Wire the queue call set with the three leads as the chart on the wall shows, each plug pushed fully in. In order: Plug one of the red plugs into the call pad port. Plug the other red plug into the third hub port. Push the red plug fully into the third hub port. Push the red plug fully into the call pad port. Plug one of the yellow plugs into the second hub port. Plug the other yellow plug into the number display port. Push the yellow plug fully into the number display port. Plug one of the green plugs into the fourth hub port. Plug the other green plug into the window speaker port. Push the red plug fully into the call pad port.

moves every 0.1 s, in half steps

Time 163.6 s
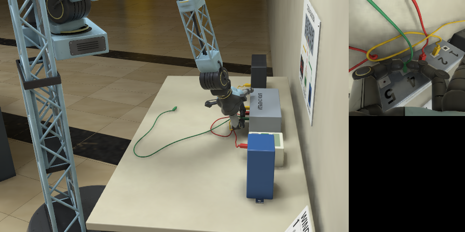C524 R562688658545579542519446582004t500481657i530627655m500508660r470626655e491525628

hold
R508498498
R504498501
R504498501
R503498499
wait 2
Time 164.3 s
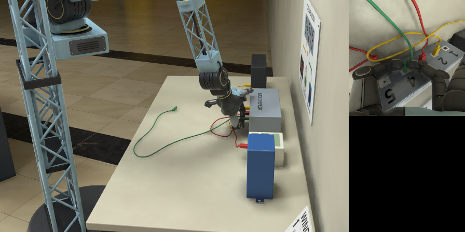C524 R561688658545579542519446582004t500481657i530627655m500508661r470626655e491525628

R502498501t500503501i500498502m500508499r500499502
Rt500500501m500513499
Rt500496501m500518498
Rt500495501m500515499
Rm500504500
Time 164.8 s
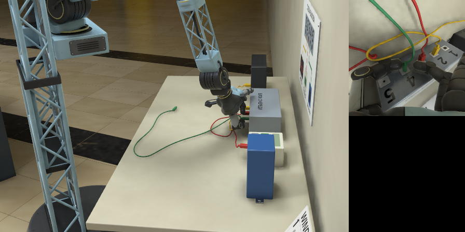C524 R562688659545579542519446582025t500477659i530625657m500526659r470625657e491525628

Rt500497500m500497501
hold
R498500499t500500499
R497500501
R497500501t500501500
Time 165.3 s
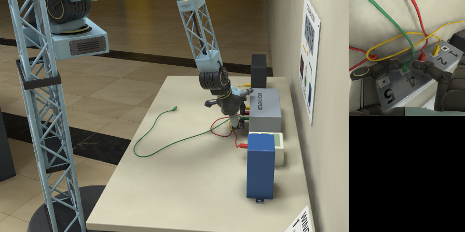C524 R561688659545579542518446582022t500476658i530625657m500521660r470625657e491525628

R497496498
R493492496
R486480493496500502500
R472466491493500503500e481456507
R461452493485500504500e474434516
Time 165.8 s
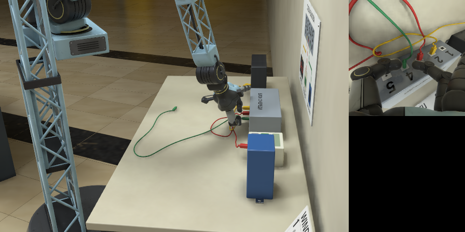C524 R557682657544581538519449584022t500476658i530625657m500521660r470625657e489519629

R450444495477500506500e475414541
R451446498474500506500e480414559
R461456500478500504500
R476472500485500504500
R490490500
